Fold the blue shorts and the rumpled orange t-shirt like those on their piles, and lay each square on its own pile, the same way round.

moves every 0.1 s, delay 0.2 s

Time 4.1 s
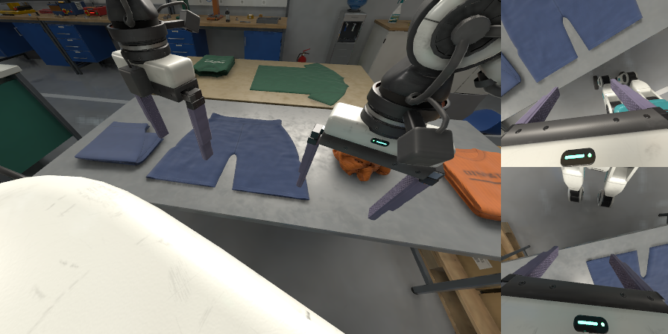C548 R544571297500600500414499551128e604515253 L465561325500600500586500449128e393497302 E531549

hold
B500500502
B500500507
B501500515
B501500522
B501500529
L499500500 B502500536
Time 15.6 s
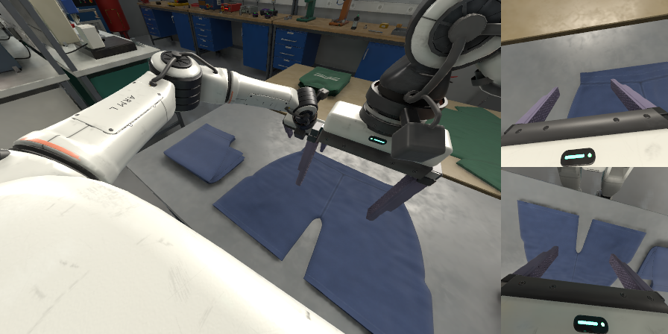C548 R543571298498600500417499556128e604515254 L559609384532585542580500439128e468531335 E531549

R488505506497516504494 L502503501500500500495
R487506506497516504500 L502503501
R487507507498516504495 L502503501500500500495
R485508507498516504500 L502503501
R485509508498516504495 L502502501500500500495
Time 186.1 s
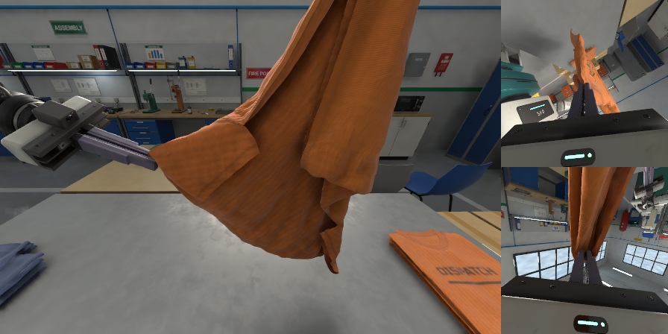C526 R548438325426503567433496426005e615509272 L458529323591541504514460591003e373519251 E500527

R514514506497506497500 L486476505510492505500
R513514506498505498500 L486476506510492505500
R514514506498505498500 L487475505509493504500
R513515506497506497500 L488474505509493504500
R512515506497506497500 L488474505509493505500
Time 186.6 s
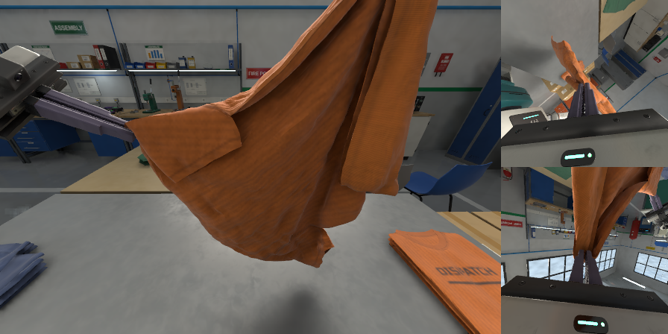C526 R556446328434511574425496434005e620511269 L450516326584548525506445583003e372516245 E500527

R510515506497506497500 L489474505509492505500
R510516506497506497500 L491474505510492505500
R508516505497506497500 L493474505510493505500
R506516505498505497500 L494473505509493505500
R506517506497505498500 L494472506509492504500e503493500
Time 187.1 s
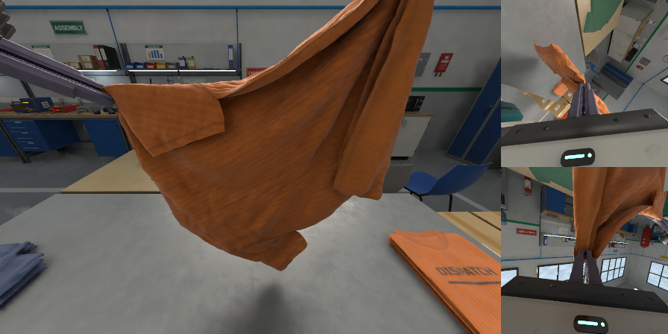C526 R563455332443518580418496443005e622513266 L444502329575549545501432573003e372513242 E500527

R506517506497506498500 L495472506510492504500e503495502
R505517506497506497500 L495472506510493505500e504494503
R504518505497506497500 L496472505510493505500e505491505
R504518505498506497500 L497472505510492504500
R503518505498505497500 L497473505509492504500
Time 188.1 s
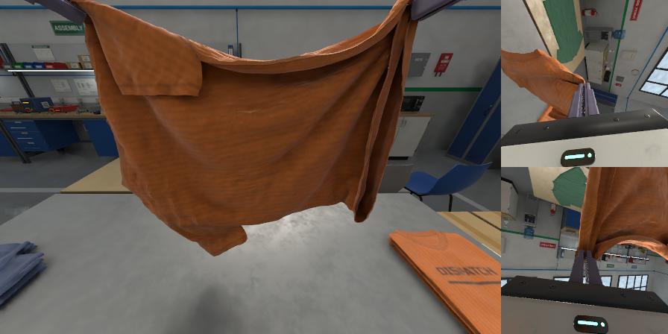C526 R567472338462530587408500460005e626518264 L440473334551540576499412547003e377504244 E500527

hold
hold
hold
hold
hold
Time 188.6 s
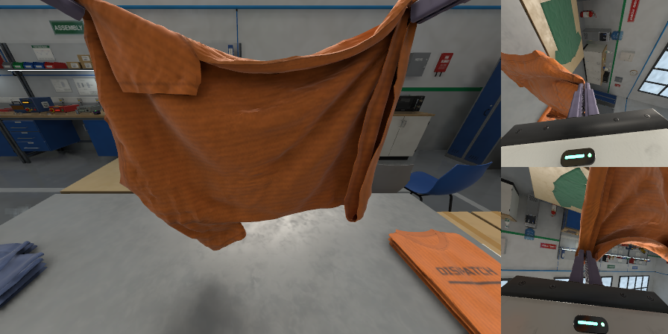C526 R567473338462531587408500460005e626518264 L440472334551539576499412547003e377504244 E500527

hold
hold
hold
hold
hold
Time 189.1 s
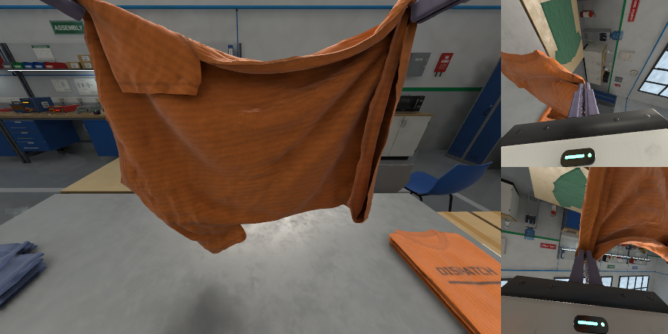C526 R567473338462531587408500460005e626518264 L440473334551539576499412547003e377504244 E500527

hold
hold
hold
hold
hold
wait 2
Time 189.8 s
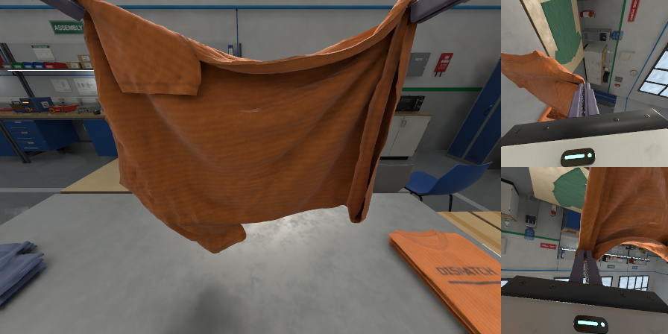C526 R567473338462531587408500460005e626518264 L440473334551539576499412547003e377504244 E500527

hold
hold
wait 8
R501500502500501499500 L499500502501499500500
R501501505 L498500505
R502501508500501500500 L496501509502499501500
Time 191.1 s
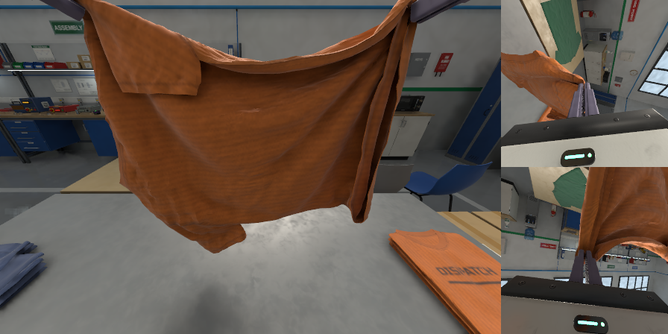C526 R567473338462531587408500460005e626518264 L440473334551539576499412547003e377504244 E500527

R503501511 L496501512502498501500
R504501512500501500500 L496501512502498501500
R504501511500502500500 L496501511503498501500
R503501511 L495501511503498501500
R502501511 L495502511502498501500
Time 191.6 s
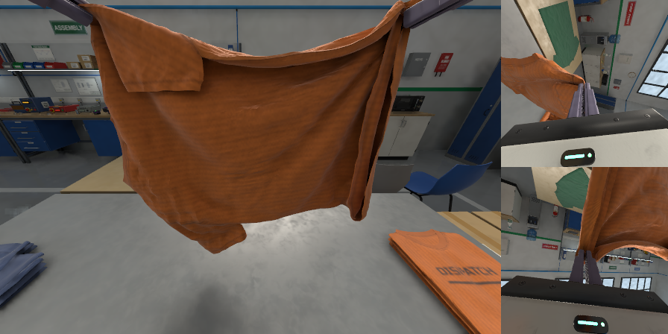C526 R569473343464531588407500462005e625518265 L438473340548538579499410544003e377504245 E500527

R503501509500501500500 L497501510502498501500
R503500506 L498500507
R501499503501501500500 L499500502501499500500
R500500500
hold
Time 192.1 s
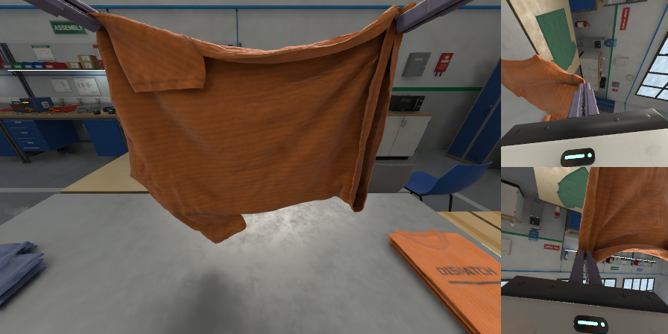C526 R570474348465531588407500464005e624518267 L436474345545536582499409541003e377504247 E500527

hold
hold
hold
hold
hold
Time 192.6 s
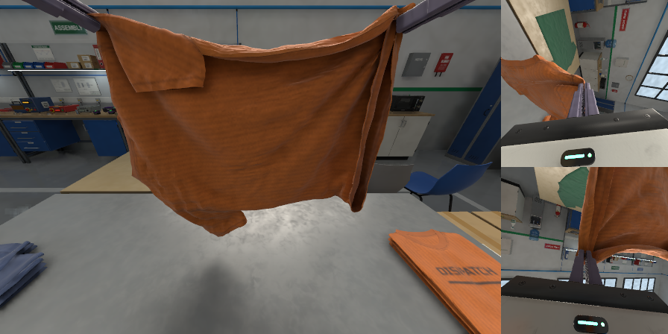C526 R570474348466531589407500464005e624518267 L436474345545536582499409541003e377504246 E500527

hold
hold
hold
hold
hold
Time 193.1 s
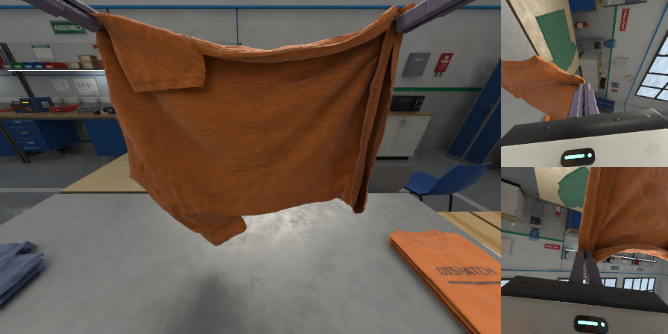C526 R570474348466531589407500464005e624518267 L436474345545536582499409541003e377504246 E500527

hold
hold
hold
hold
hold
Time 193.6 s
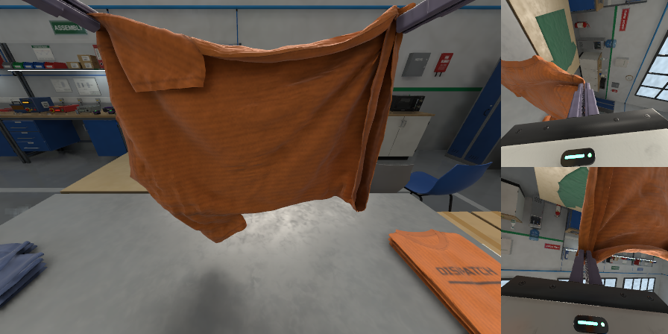C526 R570474348466531589407500464005e624518267 L436474345545536582499409541003e377504246 E500527

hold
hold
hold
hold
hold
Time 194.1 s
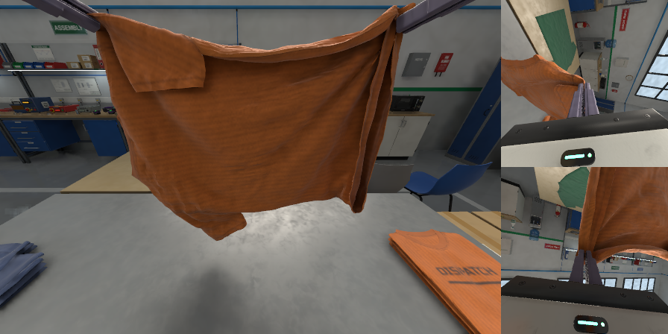C526 R570474348466531589407500464005e624518267 L436474345545536582499409541003e377504246 E500527

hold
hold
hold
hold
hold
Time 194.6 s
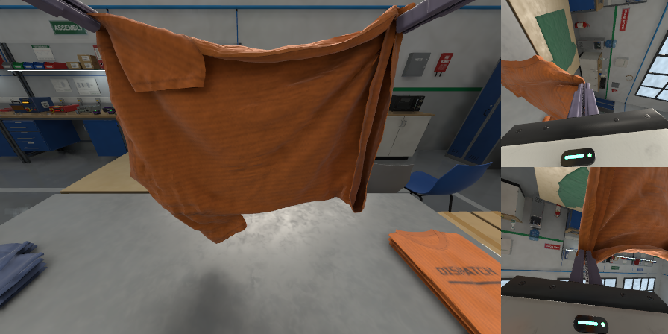C526 R570474348466531589407500464005e624518267 L436474345545536582499409541003e377504246 E500527

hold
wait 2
R500500502 L500499502
R501500510500501500500 L500500510
R502500521501502500500 L501500521501499501500
R503500534502502500500e493498509 L502501534503498501500
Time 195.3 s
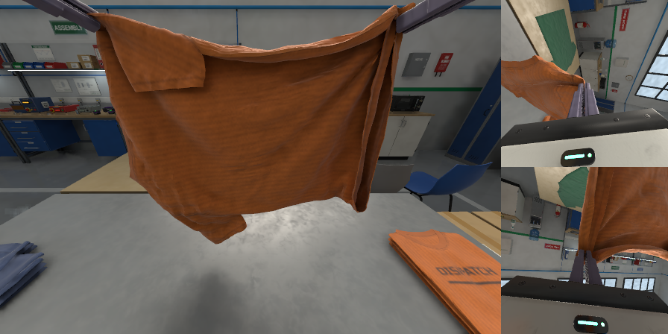C526 R570474348466531589407500464005e624518267 L436474345545536582499409541003e377504247 E500527

R504501542502503500500 L504501542504497501500
R505501545503504501500 L504501545504497500500e515491520
R504502546503504501500 L503501546504497500500e517492521
R504502546503504500500 L502502546504497501500e518494523
R504502545503504500500 L502503546504497501500
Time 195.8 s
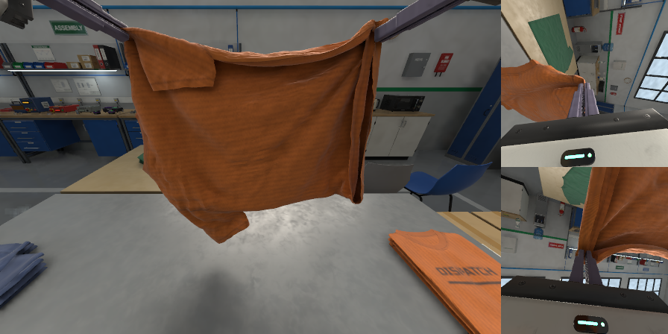C526 R571474364469529591405501467005e619518273 L437474361542534584499407538003e383501255 E500527

R504504545504504501500 L502503545505496501500
R505505545504505501500 L503504545505496501500
R505506545504505501500 L503505545505496501500
R504506545504506501500 L503507545505496501500
R504508545505507501500 L503508544506495501500
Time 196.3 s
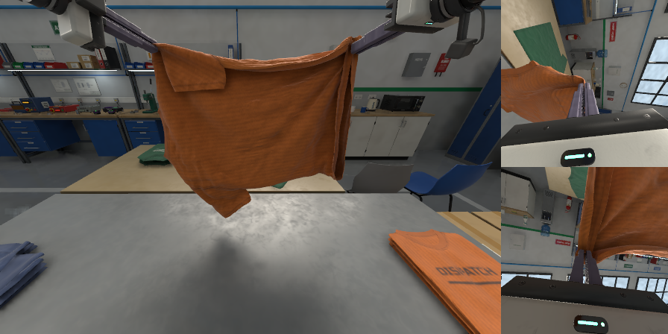C526 R574477392476523594403501475005e609517282 L439476389536528589499405531003e395499270 E500527

R504510544505507501500e478495511 L502510543507494501500
R505514541506508501500e480498510 L502514542508493502500
R505517536507509501500 L502518538508493502500
R503523525504508502500 L501523525506494501500
R502526509499505502500 L500526509502496501500
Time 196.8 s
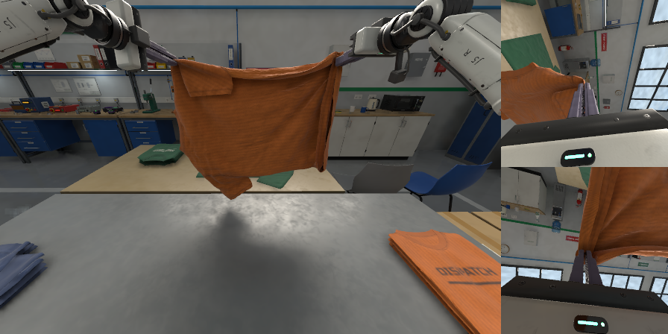C526 R576483417487515598401501487005e596516290 L441483413527519594499402520003e409503284 E500527

R500528490494500501500 L499528489496499500500e482497489
R500531476489496501500 L499531475491501499500e474495482
R500533469487494502500 L498534469490503499500e470498479
R498534467488494501500 L497534467491503499500
R497534466490495501500 L497534466491503499500
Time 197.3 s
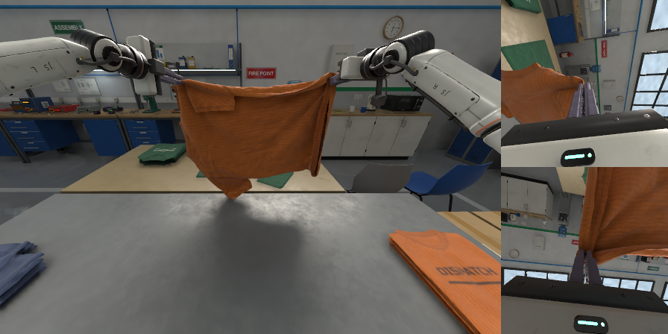C526 R577498418492521597400499492005e600522290 L441498415521521595499402522003e405505282 E500527

R498533464490496501500 L498533465492502499500
R498532464491496501500 L499532465492502499500
R498532464491496501500 L498531465492502499500
R498532464491496501500 L498532465493502499500
R498531464492496501500 L498532464493502499500
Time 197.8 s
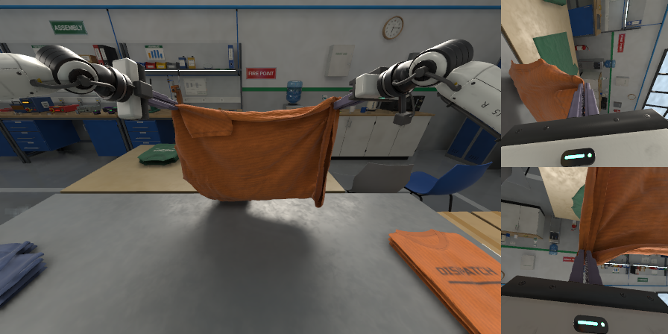C526 R576516400483538591401494484005e615529281 L440516397526534590498407536003e389506269 E500527

R497531464492496501500 L498531464493502499500
R497531463492496501500 L497531465494502500500e483510479
R498532463492496500500 L497532465494502500500
R498531464492496500500 L498531465493502499500
R497531464491496501500 L498531465493502499500
